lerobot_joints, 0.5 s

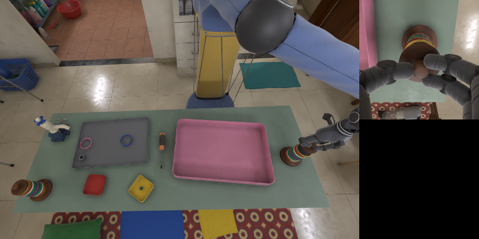R joints 95 -9 -113 73 -69 11 87, 751 279 175, 0 0 -100, 6 100 0, 11, tips 0 -18 158, 15 15 160, -15 15 160. Torso joints 841. Base. Camera 997 -294 914, -48 -3 -88, 1 100 -4
{"j1.pos": 94.8, "j2.pos": -9.4, "j3.pos": -112.6, "j4.pos": 73.2, "j5.pos": -68.5, "j6.pos": 11.1, "j7.pos": 87.0, "grip.pos": 7, "thumb_x.pos": 0.0, "thumb_y.pos": -17.9, "thumb_z.pos": 157.8, "index_x.pos": 15.2, "index_y.pos": 15.4, "index_z.pos": 159.5, "middle_x.pos": -15.2, "middle_y.pos": 15.2, "middle_z.pos": 159.8, "t1.pos": 840.7, "forward.pos": 0.0, "left.pos": 0.0, "turn_left.pos": 0.0}

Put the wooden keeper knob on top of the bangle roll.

{"j1.pos": 94.6, "j2.pos": -9.3, "j3.pos": -112.5, "j4.pos": 73.3, "j5.pos": -68.0, "j6.pos": 10.3, "j7.pos": 87.2, "grip.pos": 0, "thumb_x.pos": 0.0, "thumb_y.pos": -11.8, "thumb_z.pos": 154.9, "index_x.pos": 15.2, "index_y.pos": 8.7, "index_z.pos": 156.0, "middle_x.pos": -15.2, "middle_y.pos": 11.0, "middle_z.pos": 157.5, "t1.pos": 840.8, "forward.pos": 0.0, "left.pos": 0.1, "turn_left.pos": 0.0}
